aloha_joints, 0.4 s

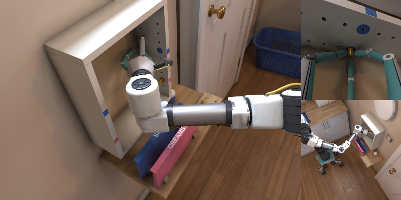R joints 48 27 -58 72 -28 -80 -73, 811 -385 322, 69 -70 -18, 6 31 -95, 23, tips 0 -17 199, 14 10 199, -17 10 200. Torso joints 434. Base. Camera 326 82 759, 49 -49 -72, -77 -62 -10
[0.830, 0.479, -1.007, 1.263, -0.491, -1.397, -1.269, 0.13, 0.000, -0.017, 0.199, 0.014, 0.010, 0.199, -0.017, 0.010, 0.200, 0.434, 0.000, 0.000, 0.000]

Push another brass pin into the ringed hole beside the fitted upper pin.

[0.694, 0.522, -0.821, 1.662, -0.312, -1.593, -1.292, 0.14, 0.000, -0.018, 0.199, 0.015, 0.010, 0.199, -0.016, 0.010, 0.200, 0.434, 0.000, 0.000, 0.000]
